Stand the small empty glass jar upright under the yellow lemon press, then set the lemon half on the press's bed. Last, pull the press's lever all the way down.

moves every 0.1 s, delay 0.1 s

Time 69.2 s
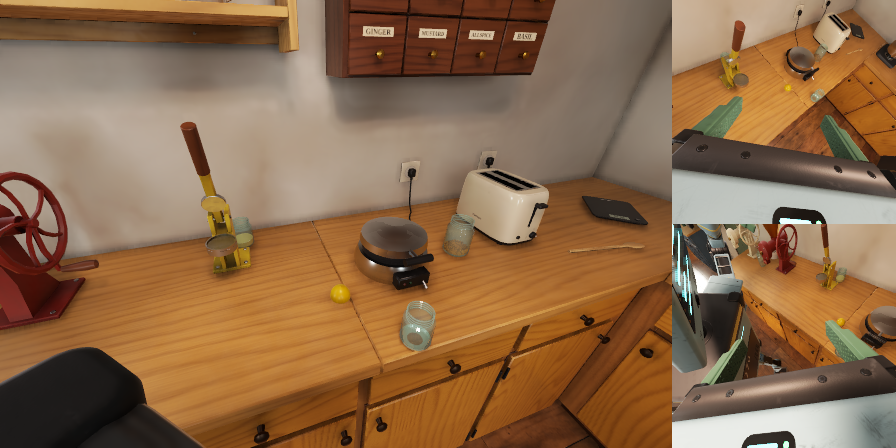C531 R549496288422556528533499594110e623530243 L425505319546563563584491447110e362535270

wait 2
L501501502500501500500
L503502504499502499500
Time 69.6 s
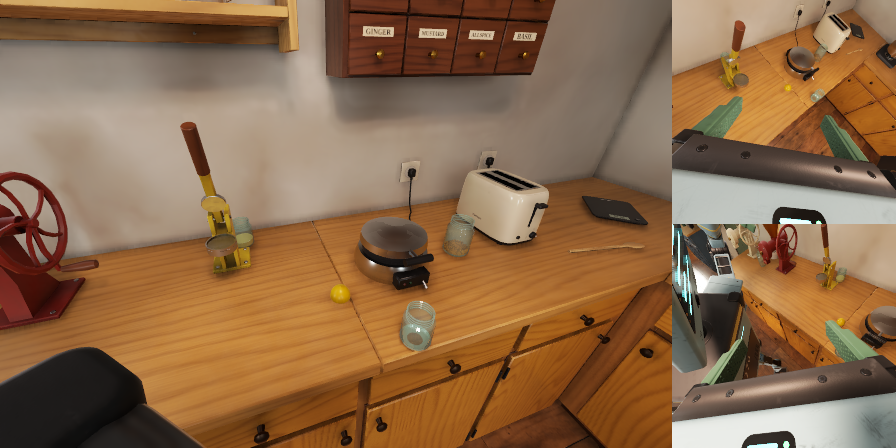C531 R549496288422556528533499594110e623530243 L425505319547563562584491446110e362535271

L505503507499504499500e500502505
L507505509499506499500e500503506
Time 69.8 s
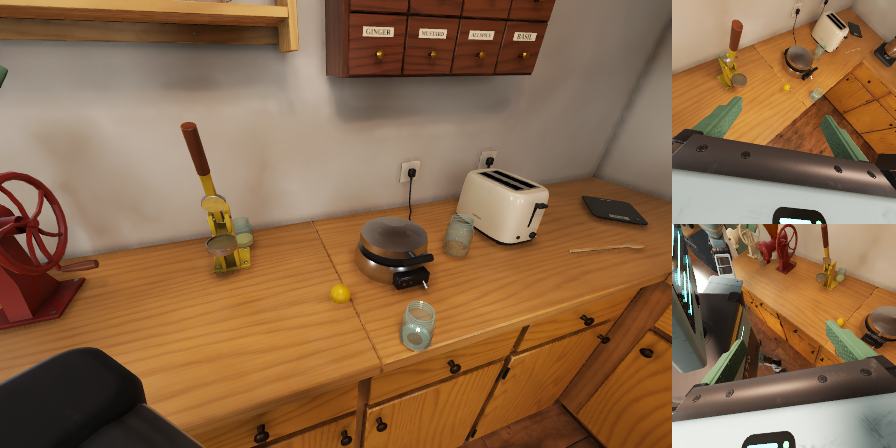C531 R549496288422556528533499594110e623530243 L426505320548563561583490445110e362536272

L509506511499507498500e501505509
L512507514499509497500e501507511
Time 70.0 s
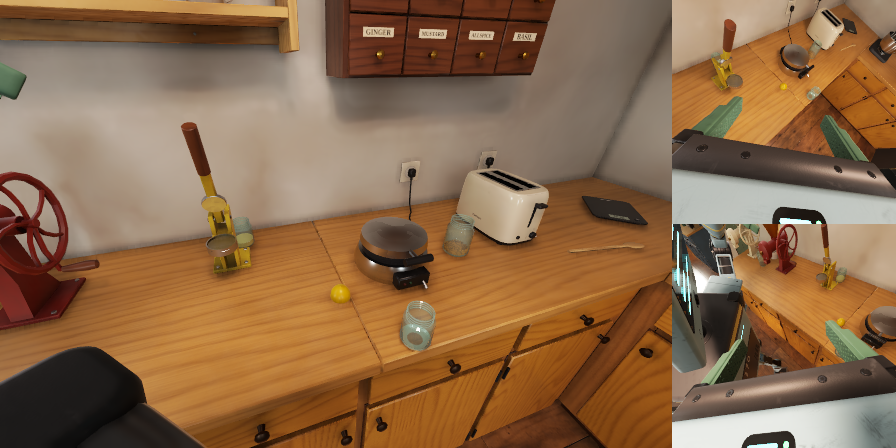C531 R549496288422556528533499595110e623530243 L428506323552563558580488441110e362537273

L514508516498510497500e502506514
L516509517498511496500e502507516
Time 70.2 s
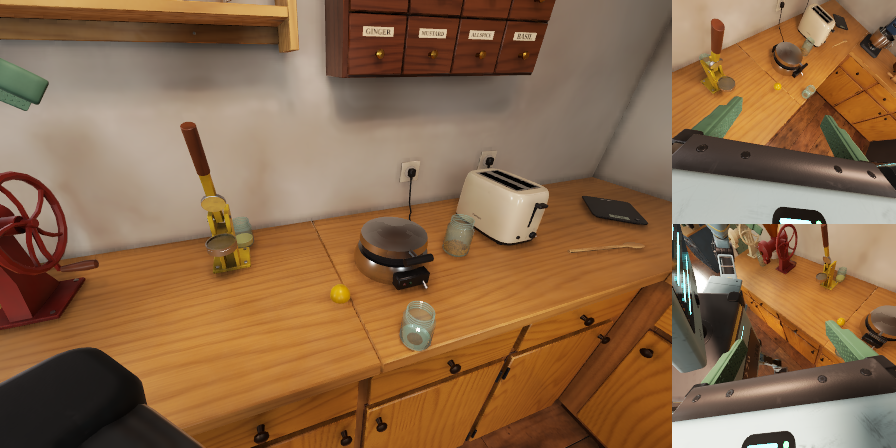C531 R549496288422556528533499594110e623530243 L431508326558562553575486435110e362538275

L519512519498512496500e503509518
L522513520499512495500e504509518
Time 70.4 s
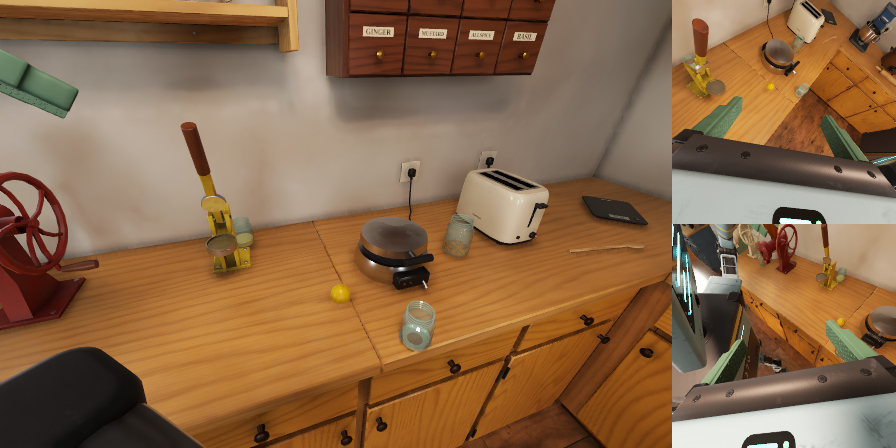C531 R549496288422556528533499594110e623530243 L435510330564561547568483429110e363539279

L526515521499513495500
L528515521499514494500
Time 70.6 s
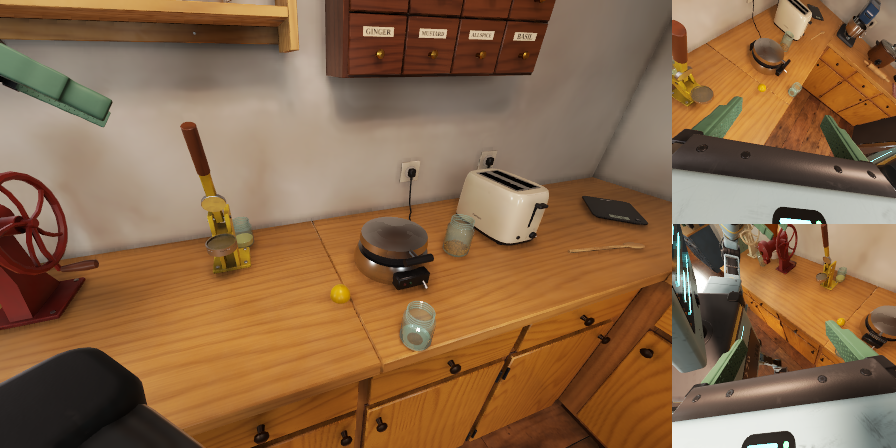C531 R549496288422556528533499594110e623530243 L441514336572558538558479421110e364542286

L530517522499514494500
L533518521499514493500
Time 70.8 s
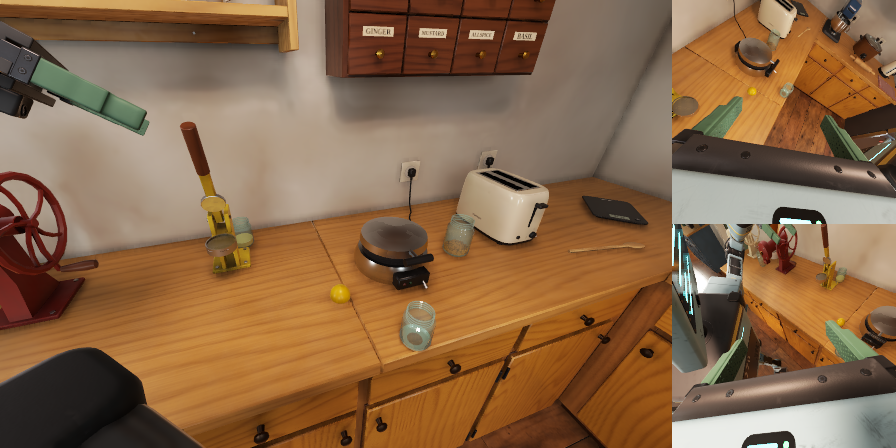C531 R549496288422556528533499594110e623529243 L446517339577556531551476417110e365543288

L537520521499514493500
L539522520499513493500
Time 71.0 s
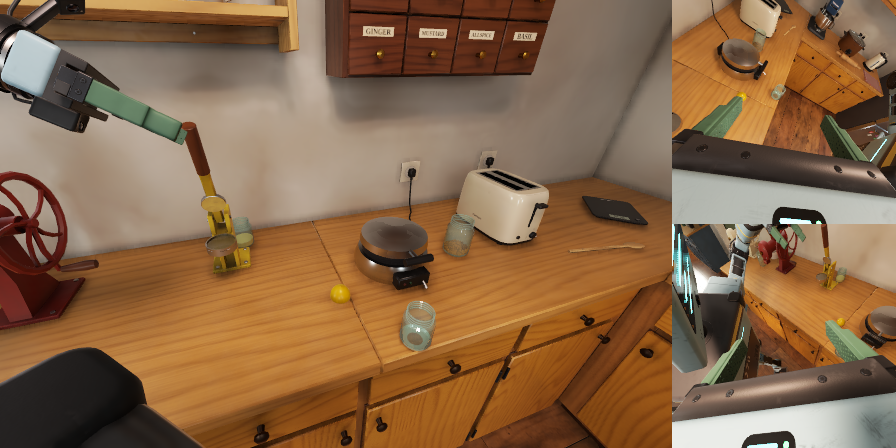C531 R549496288422556528533499594110e623530243 L454521344582552522540474412110e367545293

L541524519500512493500
L542526516500512493500e515510526
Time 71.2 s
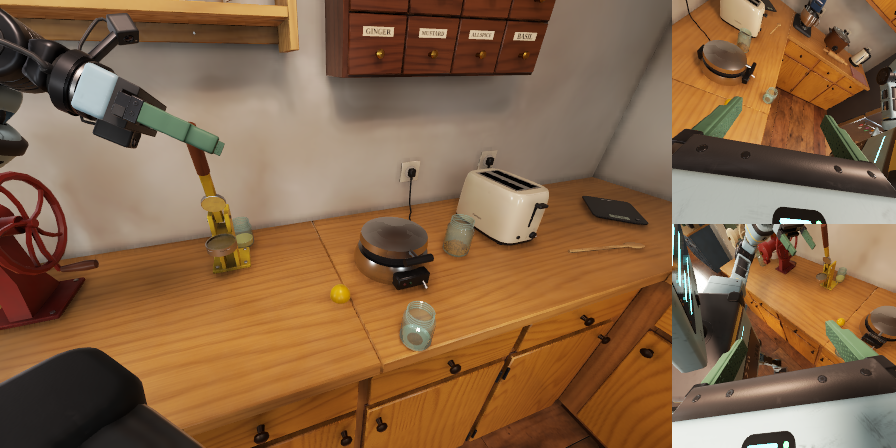C531 R549496288422556528533499594110e623530243 L463526349587548513530471409110e370547300

L543528514500511493500e516506524
L544529513501509494500e516505522
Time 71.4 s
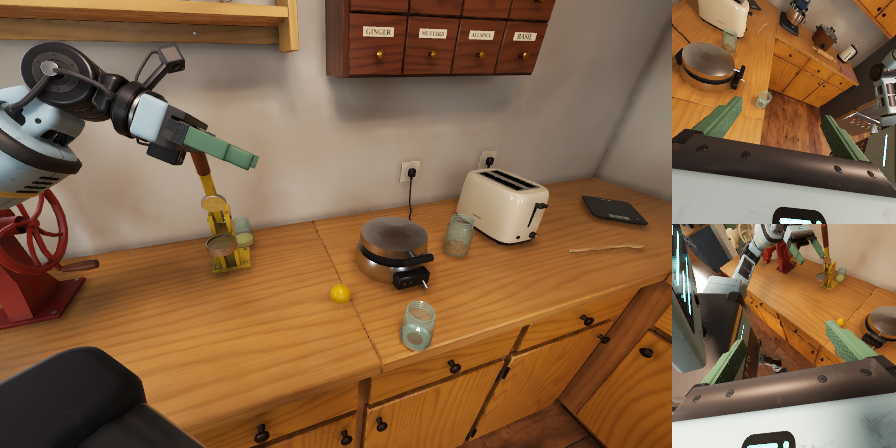C531 R549496288422556528533499594110e623530243 L475534354591542503517470406110e376551309

L546534511500509495500e519505524
L545533508501508495500e521504523
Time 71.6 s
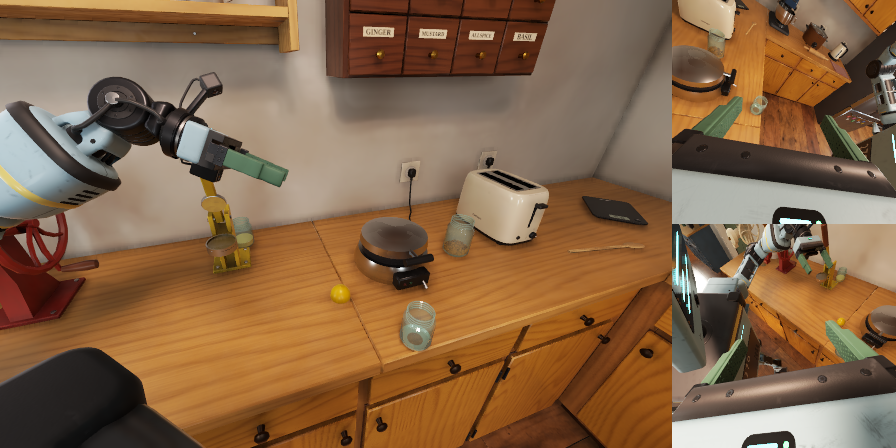C531 R549496288422556528533499594110e623530243 L483539355592540498511470405110e378551311

L543536506502507497500e520504521
L542539503502505498500e521503520
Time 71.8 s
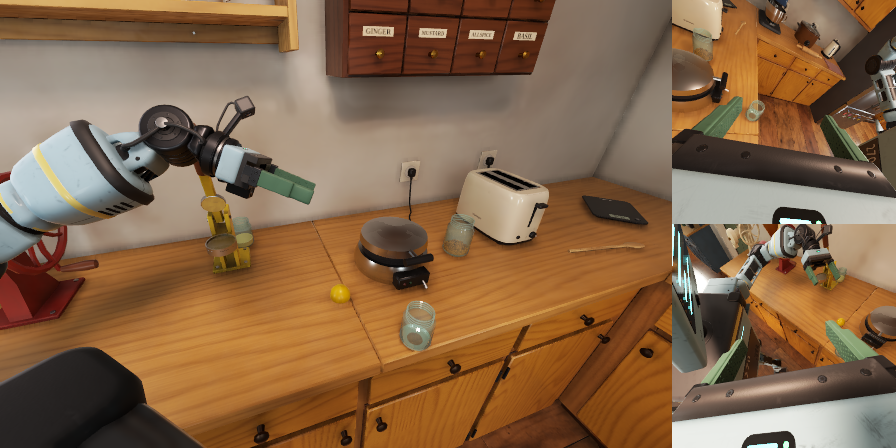C531 R549496288422556528533499594110e623530243 L493547357593537493504470405110e382552317

L540541501502505499500e521502519
L537541499503504499500e522501517
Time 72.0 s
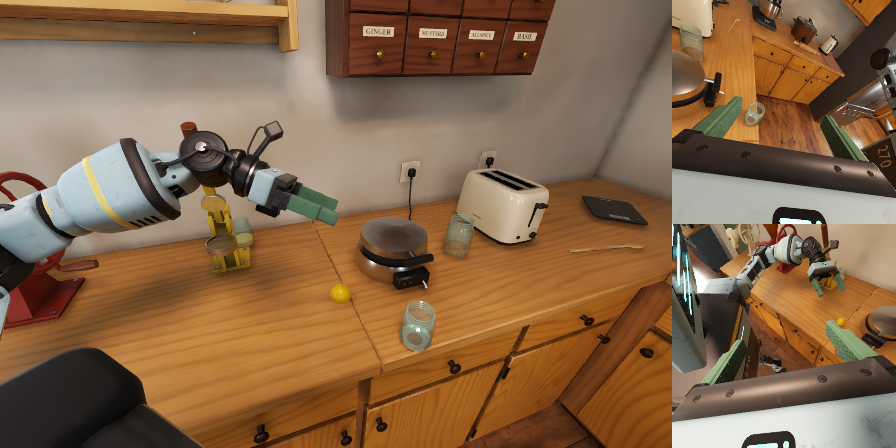C531 R549496288422556528533499594110e623530243 L502556358593536489500472404110e387553321

L534543498504503500500e522501516
L530542497505503502500e522499515
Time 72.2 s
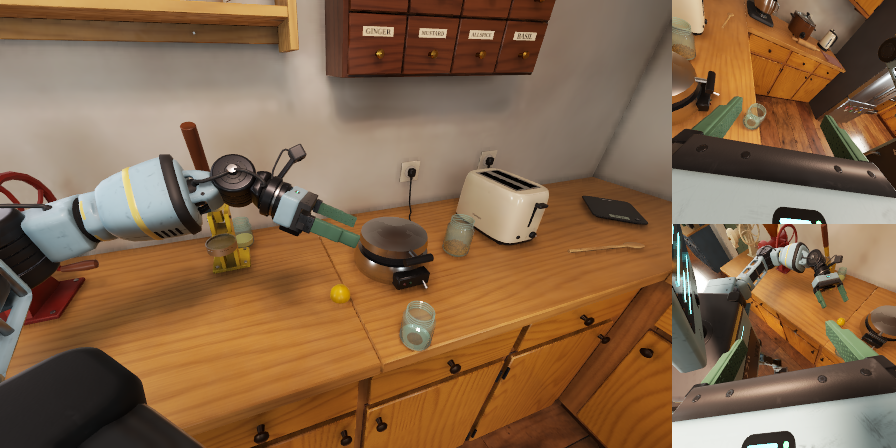C531 R549496288422556528533499594110e623530243 L510565358593536487497474403110e392553325

L526544496505503503500e521499514
L523542495505503503500e520498512
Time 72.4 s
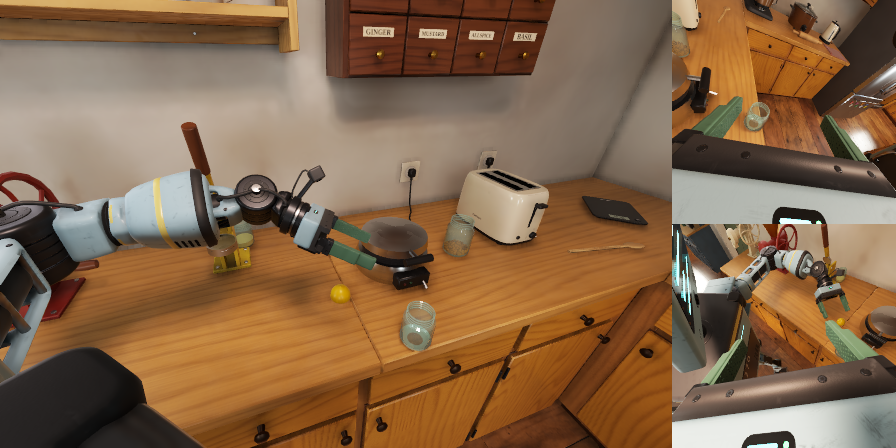C531 R549496288422556528533499594110e623530243 L518577357591539486494479402110e399553330

L519542495506502504500e519498511
L515539496506501504500e518497509
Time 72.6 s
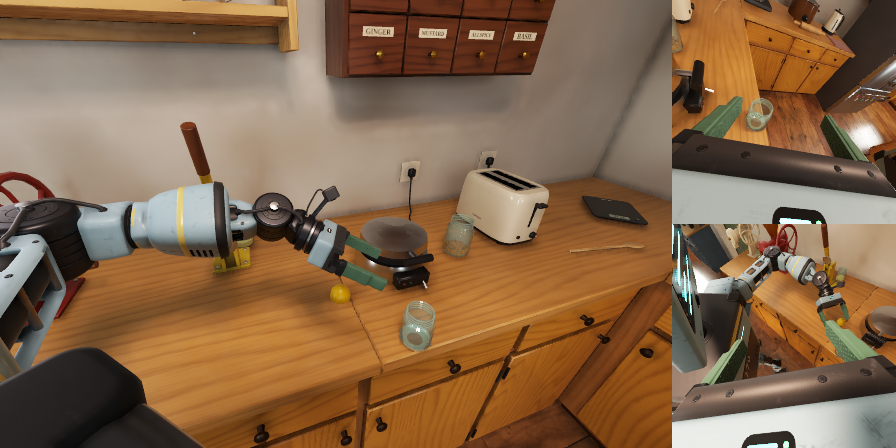C531 R549496288422556528533499594110e623530243 L523587356590542486493483402110e404553333

L511537496506502505500e517497508
L509533497506502505500e516496507
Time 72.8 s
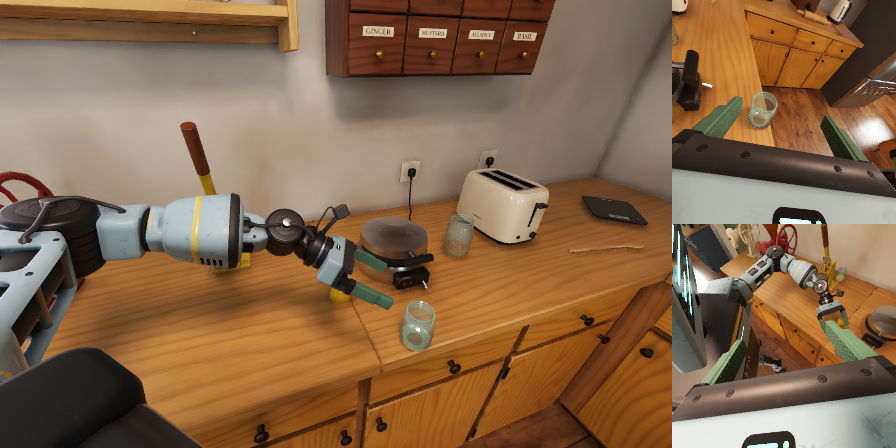C531 R549496288422556528533499595110e623529243 L526595355588546487492487401110e408552335

L506533497506501505500e516497507
L504527498506501504500e512496505
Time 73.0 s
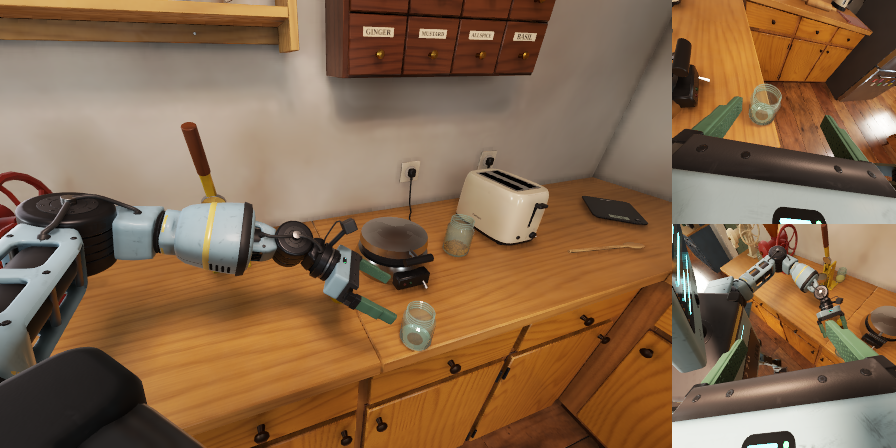C531 R549496288422556528533499594110e623530243 L527602355586549489492492401110e411552336

L502524498505502504500e511497504
L501520499504501503500e510497503
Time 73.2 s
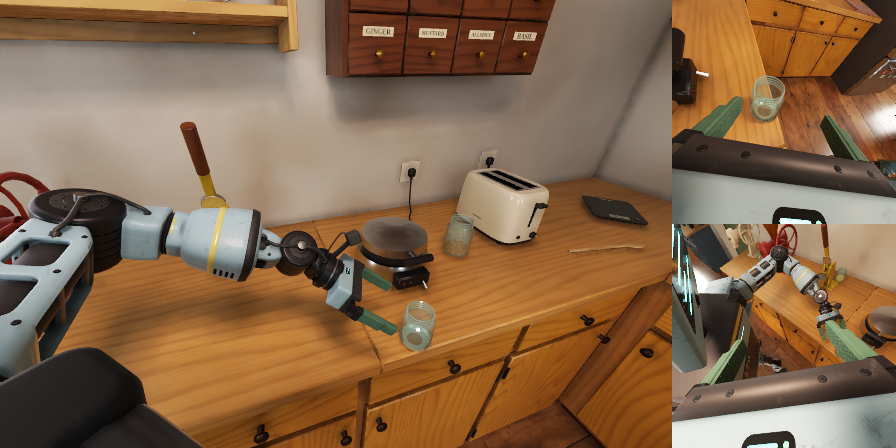C531 R549496288422556528533499594110e623530243 L528606354585552489491494401110e412551337

L500516499504501503500
L499513499503501503500
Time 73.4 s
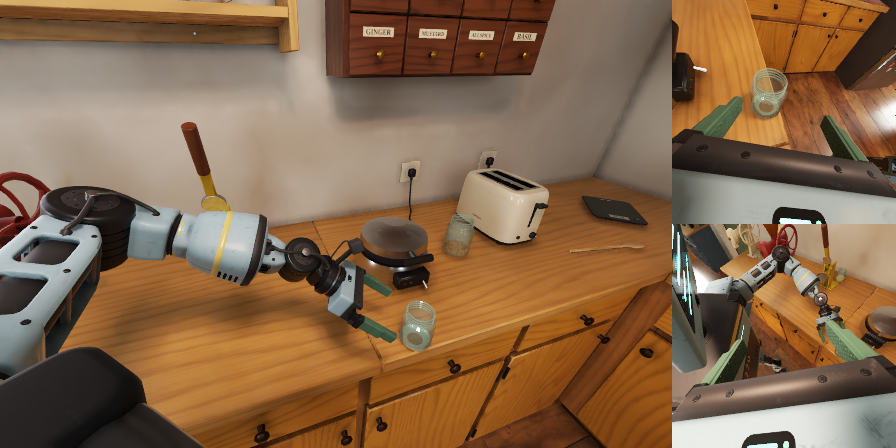C531 R549496288422556528533499595110e623530243 L528611354584554490490497401110e415551338

L500509499502500502500
L500505500
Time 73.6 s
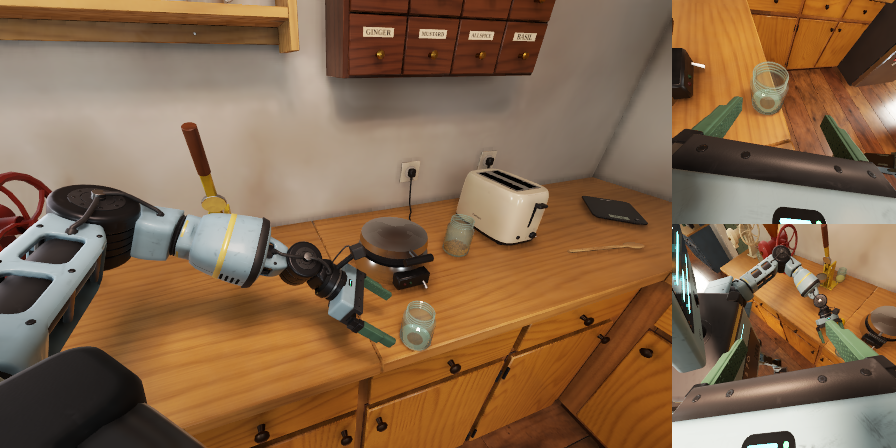C531 R549496288422556528533499594110e623530243 L528614354582556491490500401110e416551338

L500501500
hold
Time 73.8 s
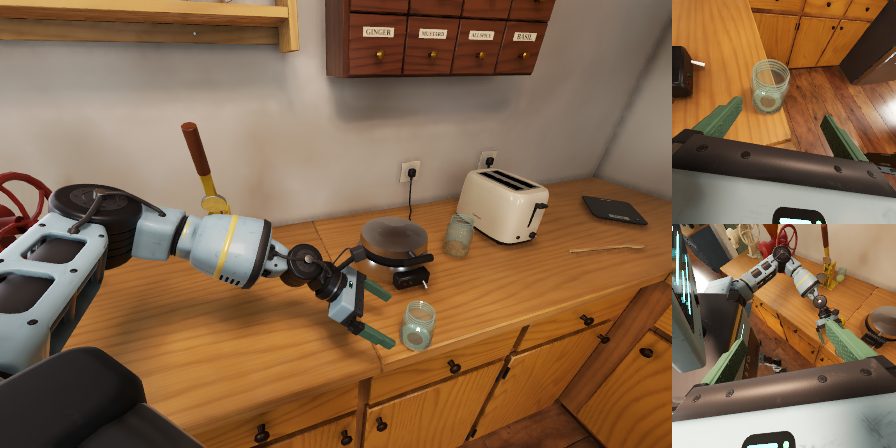C531 R549496288422556528533499594110e623530243 L528614354582556491490500401110e416551338

hold
L501500501500500499500
L506504507500501496500
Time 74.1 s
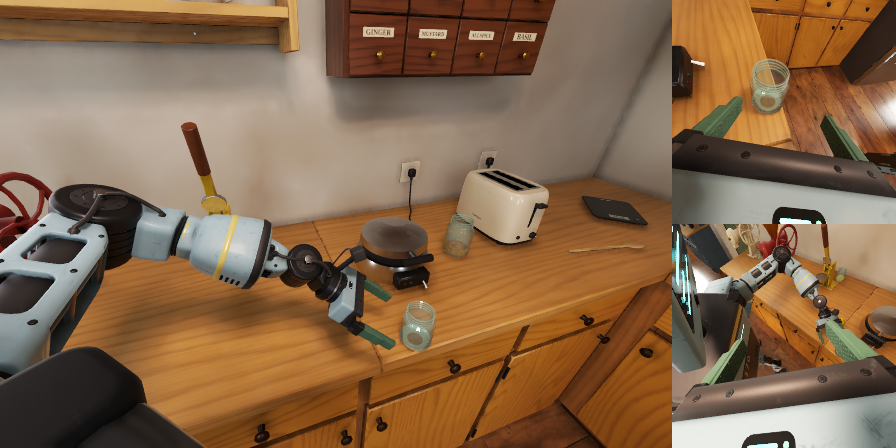C531 R549496288422556528533499594110e623530243 L528614354582556491490500401110e416551338

L513509512499500493500
L525516513499500491500
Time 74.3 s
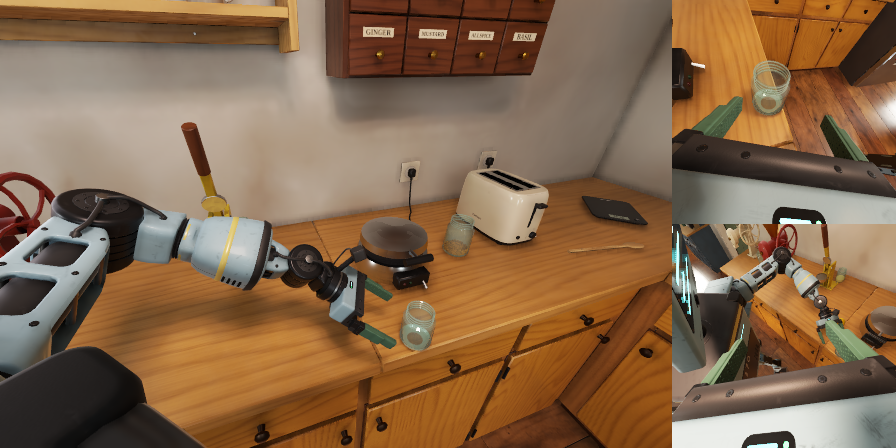C531 R549496288422556528533499594110e623530243 L530615356584553491489500401110e417558338

L534520512499500491500
L535521505
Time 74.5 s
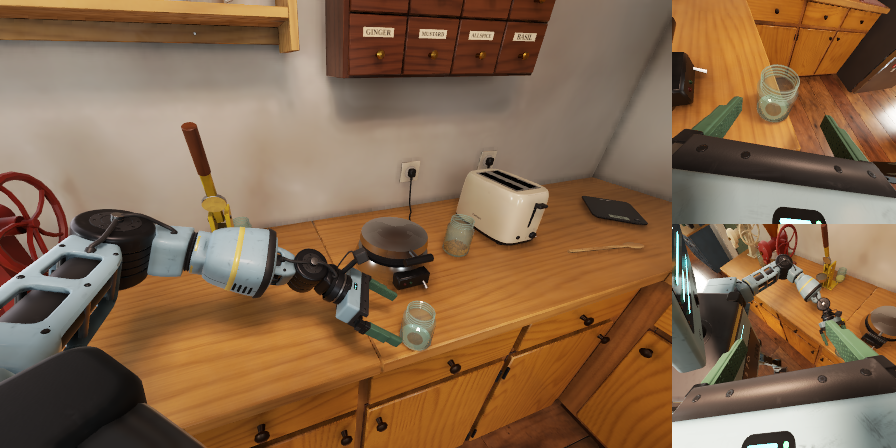C531 R549496288422556528533499594110e623530243 L537619359588547490489500401110e423568339

L530516500500499498500
L523511497
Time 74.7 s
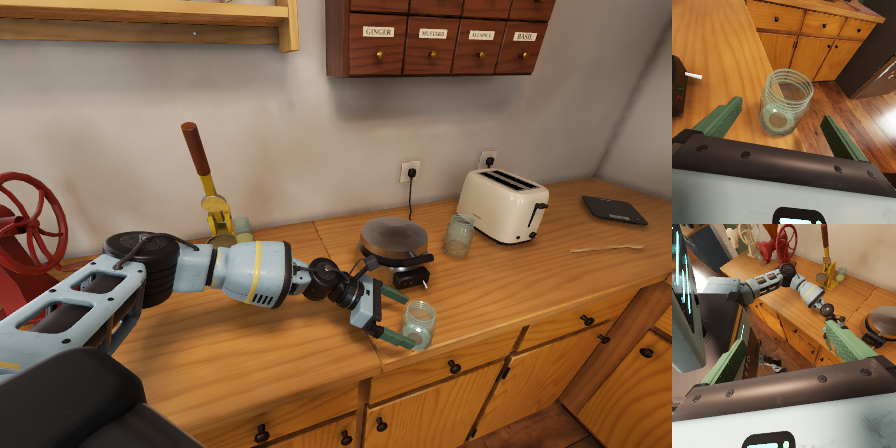C531 R549496288422556528533499594110e623530243 L544623360589544490489499401110e429572339

L515509498
L508504499
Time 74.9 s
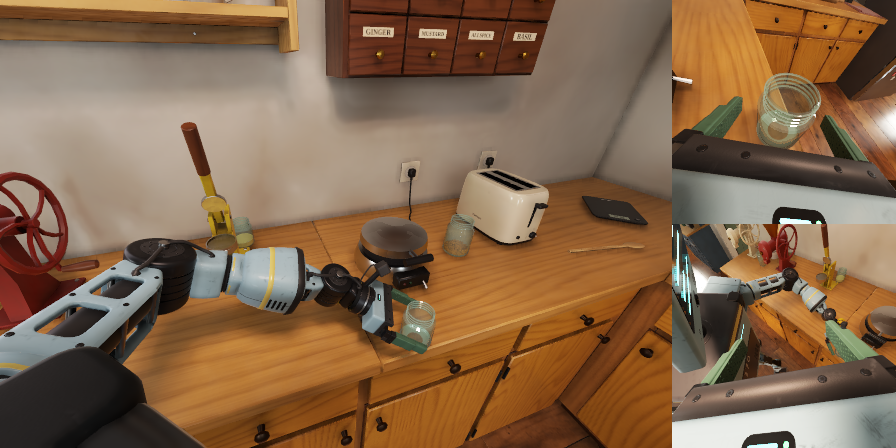C531 R549496288422556528533499594110e623530243 L548626359589544490489500401110e433574339

hold
L500500500
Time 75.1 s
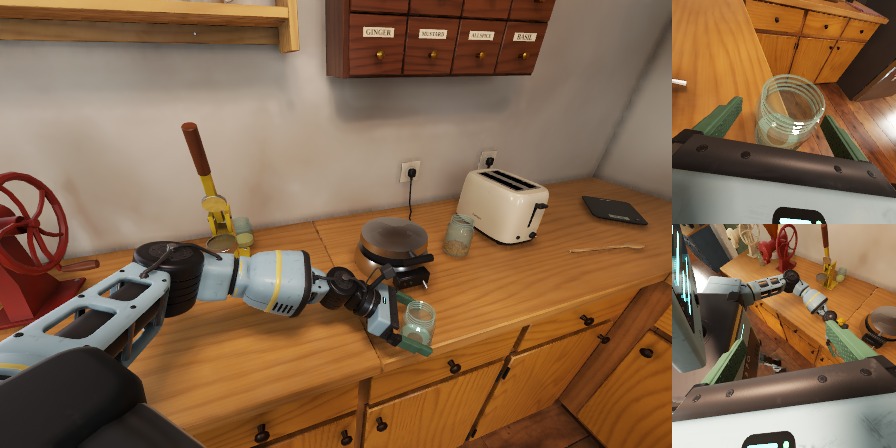C531 R549496288422556528533499594110e623530243 L549627359589544490490500401110e433574339

L500500500500500500460
L500500500500500500460
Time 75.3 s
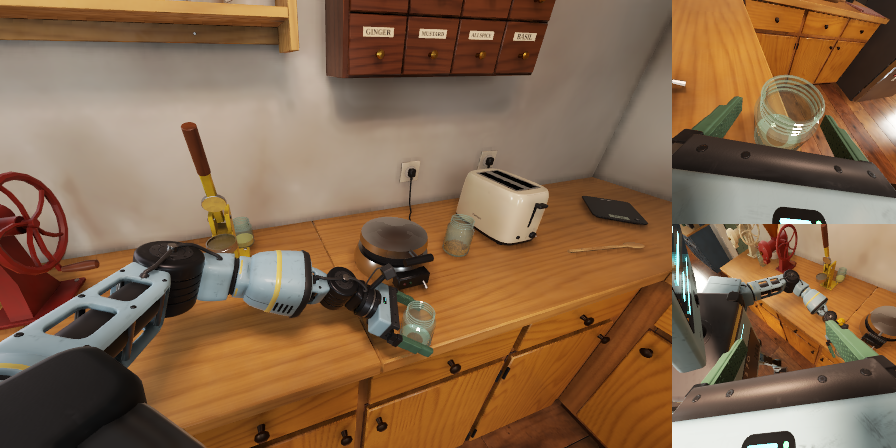C531 R549496288422556528533499594110e623530243 L549627359589544491490500401110e433575339

L500500500500500500460
L500500500500500500460
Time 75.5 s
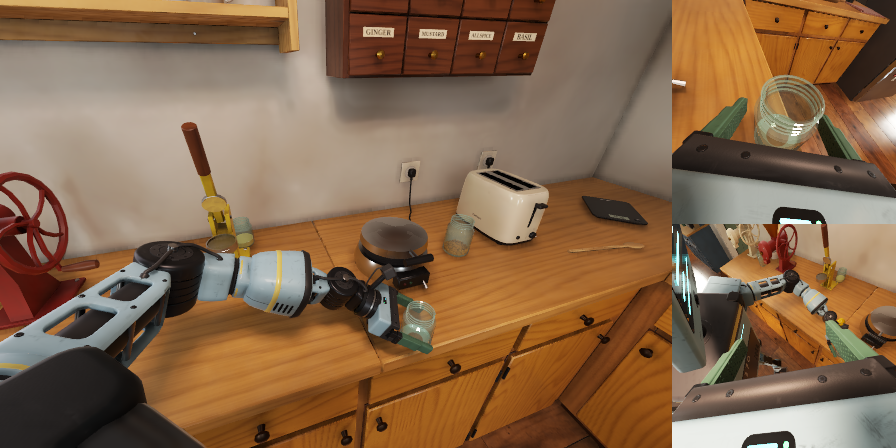C531 R549496288422556528533499594110e623530243 L550627359589544491490500401083e433575339

L500500500500500500460
L500500500500500500490
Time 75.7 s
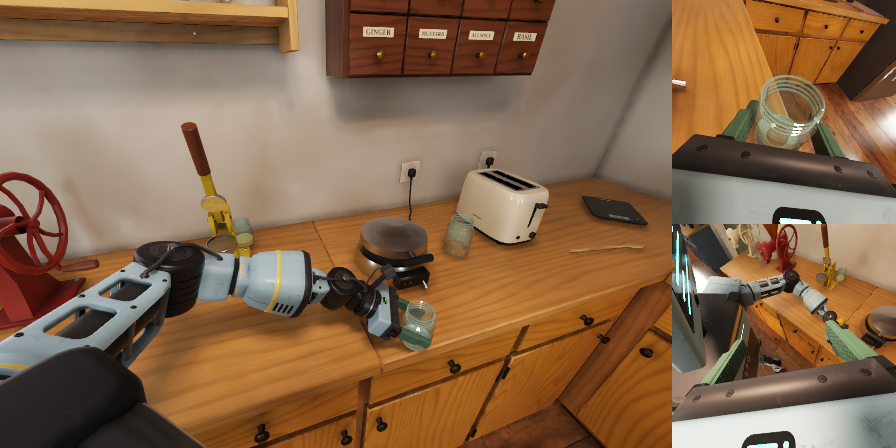C531 R549496288422556528533499594110e623530243 L550627359589544490490500401066e433575339

L500500500500500500490
L500500500500500500490
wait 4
L491491501e491488502
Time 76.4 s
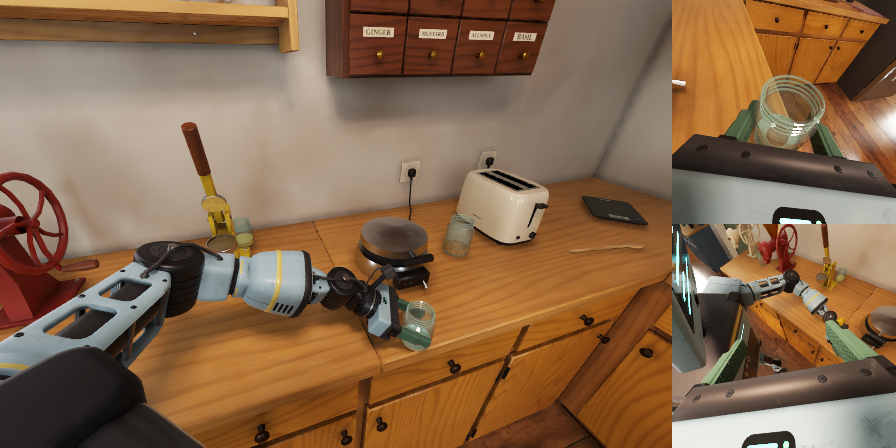C531 R549496288422556528533499594110e623530243 L550627359589544490490500401065e433575339

L480482503500498500500e479480502
L467480506501493500500
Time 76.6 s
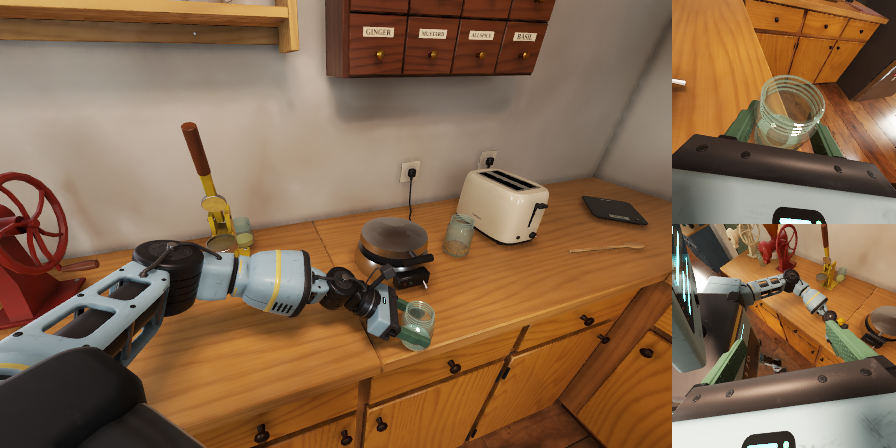C531 R549496288422556528533499594110e623530243 L548625359589544490490500401065e432573339

L457486506500489500500
L452492508500485500500
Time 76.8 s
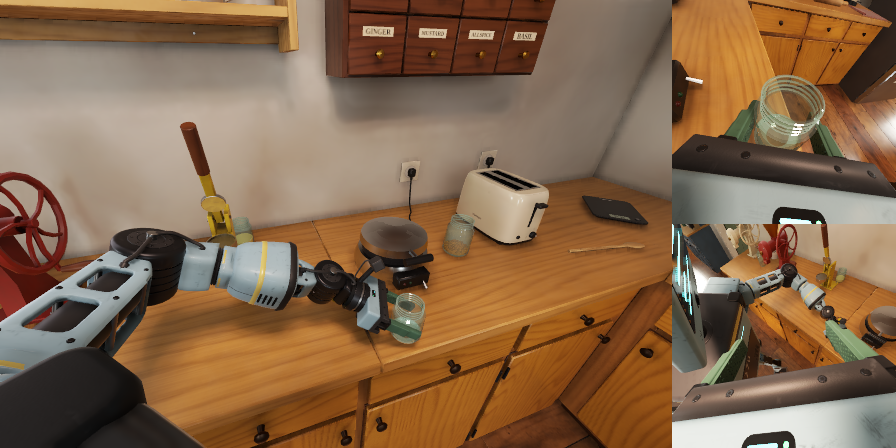C531 R549496288422556528533499595110e623530243 L541621360590544495495500400065e424568339

L451498509500483500500
L451500509500482500500
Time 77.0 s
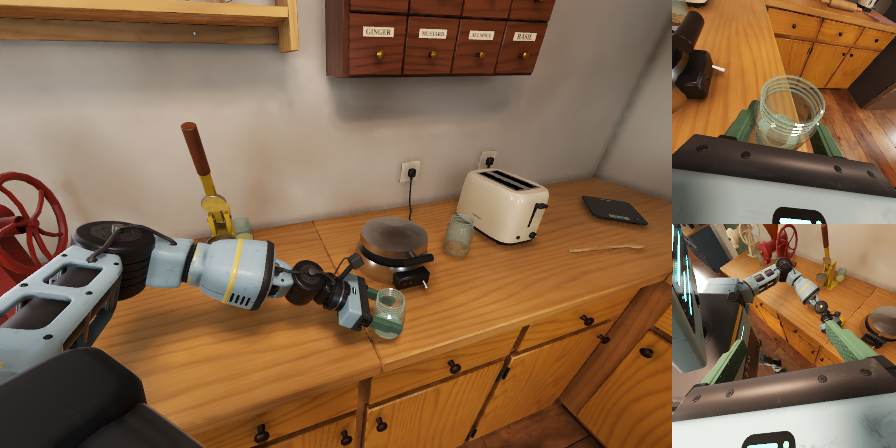C531 R549496288422556528533499595110e623530243 L528619363589544509510500400065e410562335

L451500509500482500500
L451500508500482500500
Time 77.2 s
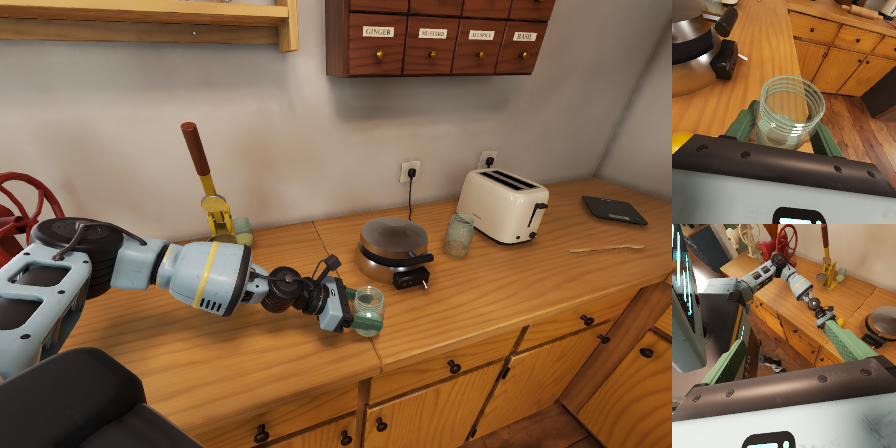C531 R549496288422556528533499595110e623530243 L519619364588544518520500402065e405560333

L450500509500482500500
L450500509500482500500
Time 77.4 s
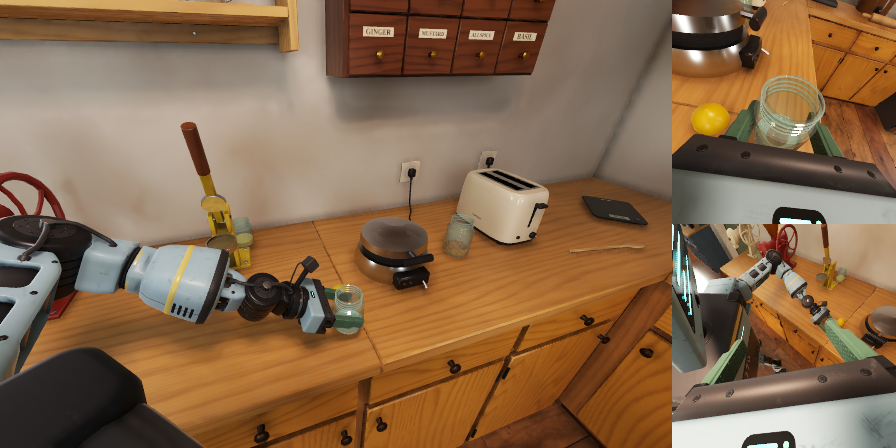C531 R549496288422556528533499595110e623530243 L508619366585544531534500406065e398558329

L449501509500482500500
L449501509500482500500e467504470
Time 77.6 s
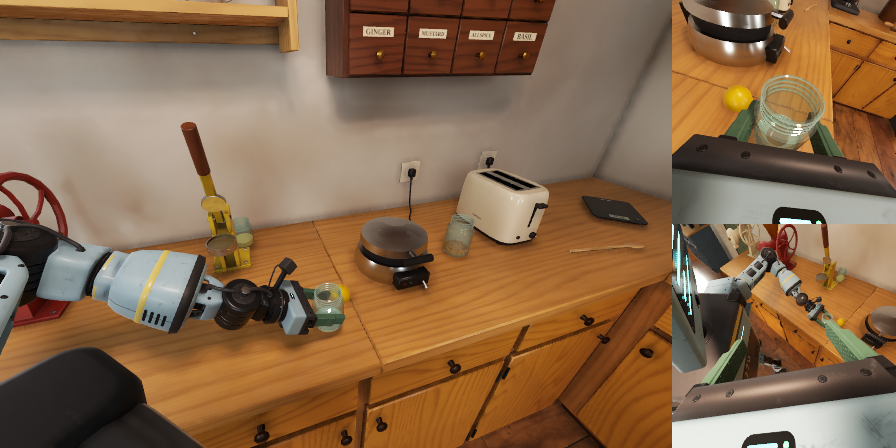C531 R549496288422556528533499595110e623530243 L497619368580544542547500411065e390556324

L449501508500482500500
L448502508500482500500
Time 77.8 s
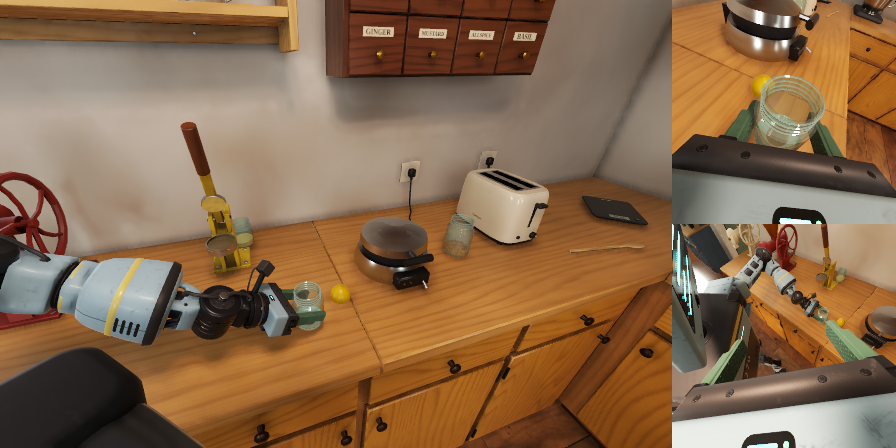C531 R549496288422556528533499595110e623530243 L482620370571544555561500421065e379557313

L448501509500482500500
L447502508500481500500
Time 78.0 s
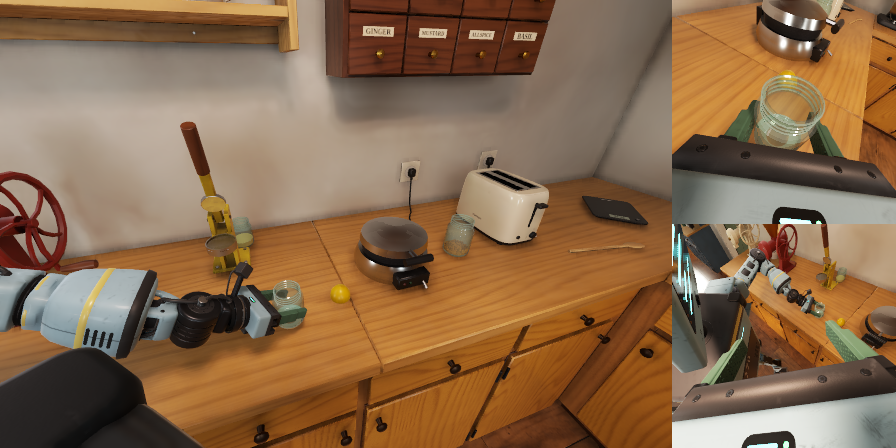C531 R549496288422556528533499595110e623530243 L473620371565544562569500428065e377557310

L445502508500481500500
L446502508500482500500
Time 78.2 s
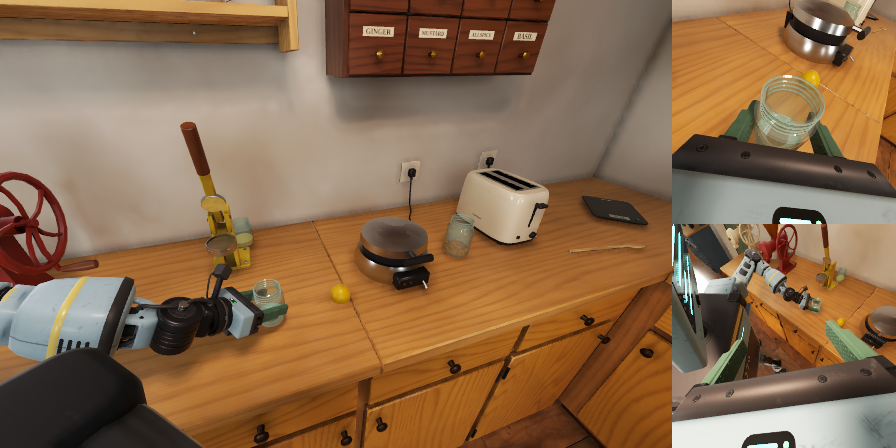C531 R549496288422556528533499595110e623530243 L461620373555544571579500439065e372557303

L445503508500482500500
L446504507500482501500
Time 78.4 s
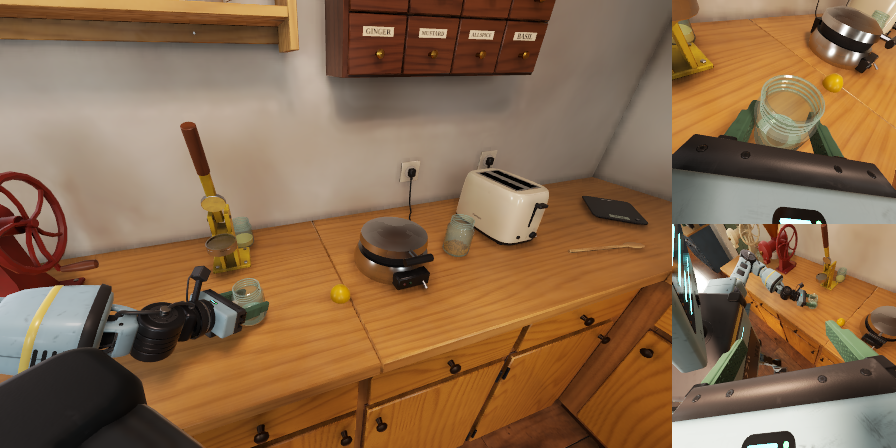C531 R549496288422556528533499595110e623530243 L449621375545544578587500450065e368557297

L448503507500483501500
L463502505500488500500
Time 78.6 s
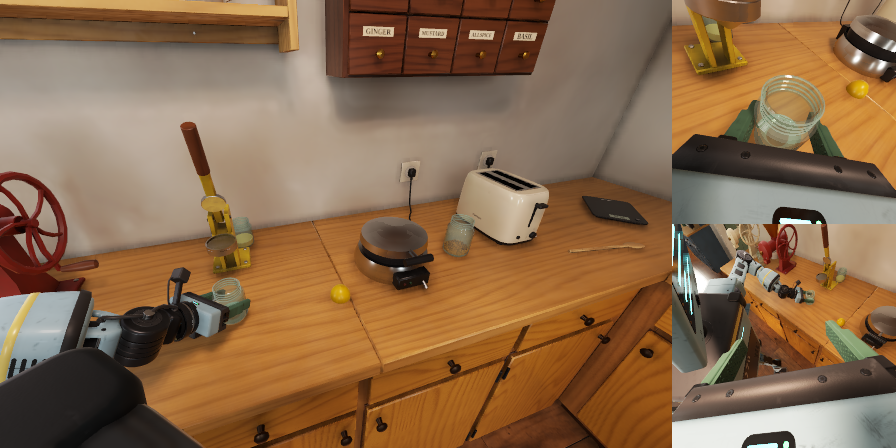C531 R549496288422556528533499595110e623530243 L437622376533544583593500463065e366557292

L476502503500492500500
L489501501
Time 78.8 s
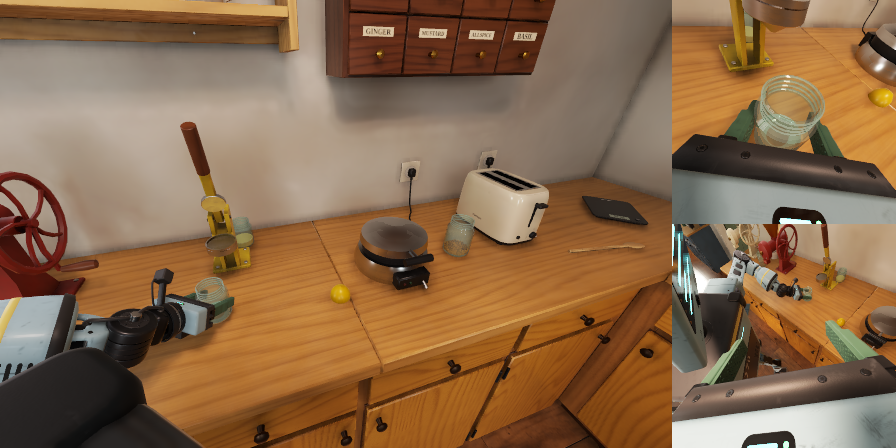C531 R549496288422556528533499594110e623530243 L427622378524544587596500474065e364556288

hold
hold
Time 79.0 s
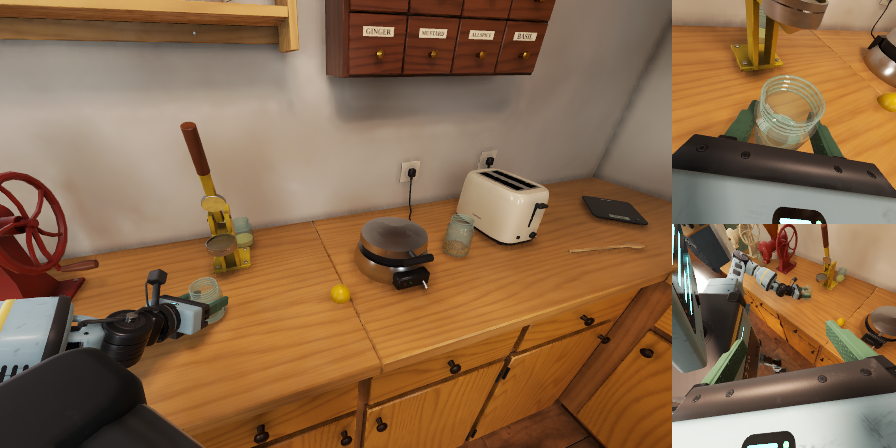C531 R549496288422556528533499594110e623530243 L425623378522544587597500475065e364556288

hold
L500500500
L501500506
L502501515
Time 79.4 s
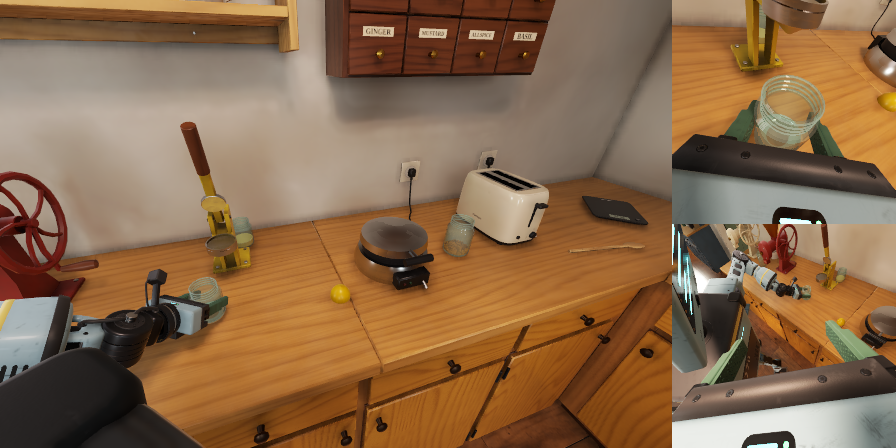C531 R549496288422556528533499594110e623530243 L425623378522544587597500475065e364556288

L504501524
L504502530
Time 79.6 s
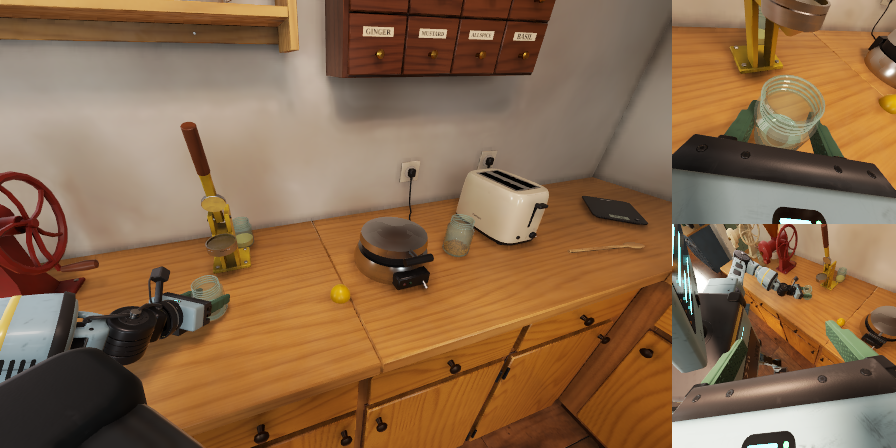C531 R549496288422556528533499594110e623530243 L425623382522544587597500475065e366556293

L504502532
L505502533
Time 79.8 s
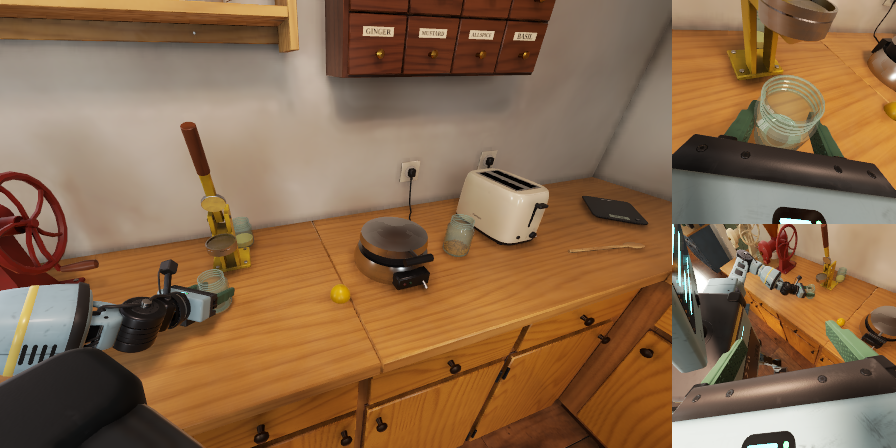C531 R549496288422556528533499594110e623530243 L426623388522544587597500475065e367557295

L505502531
L504503529
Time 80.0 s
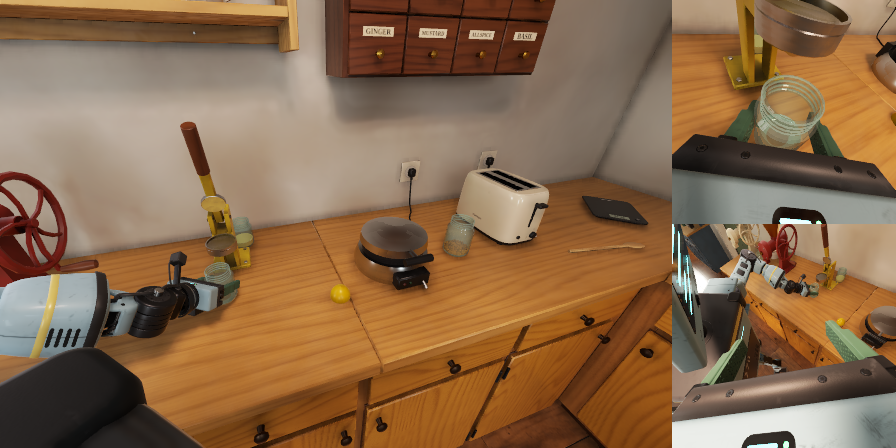C531 R549496288422556528533499594110e623530243 L428624397522544587597500475065e372557303

L503504523
L502506512
